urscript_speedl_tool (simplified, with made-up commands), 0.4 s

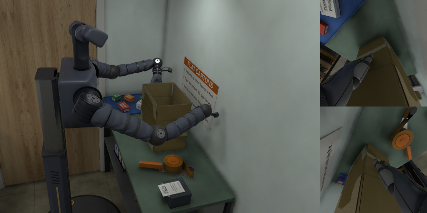R 205 887 1473, -37 11 92, -25 95 -21, 24, tips 55 104 74, 27 143 96, 4 143 112, -18 139 103, -39 121 88. L 81 887 1728, 30 11 -95, 30 -95 -2, 23, tips 55 -104 74, 27 -140 102, 5 -144 111, -17 -145 97, -39 -121 88. Base. Camera 1153, 4 50 87, 100 -8 0

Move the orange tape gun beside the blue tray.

right: speedl(in_tool([0.000, -0.001, -0.005, 0.00, 0.00, 0.00]), a=5)
right: rq_move(179)
right: set_thumb([0.000, 0.000, 0.000])
right: set_index([0.000, 0.000, 0.000])
right: set_middle([0.003, 0.025, -0.024])
right: set_ring([0.000, 0.009, -0.012])
right: set_little([0.000, 0.000, 0.000])
left: speedl(in_tool([-0.001, 0.001, -0.005, 0.00, 0.00, 0.00]), a=5)
left: rq_move(181)
left: set_thumb([0.000, 0.000, 0.000])
left: set_index([0.000, -0.003, -0.003])
left: set_middle([-0.001, -0.024, -0.023])
left: set_ring([0.000, 0.000, 0.000])
left: set_little([0.000, 0.000, 0.000])
set_base([0.000, 0.000, 0.000])
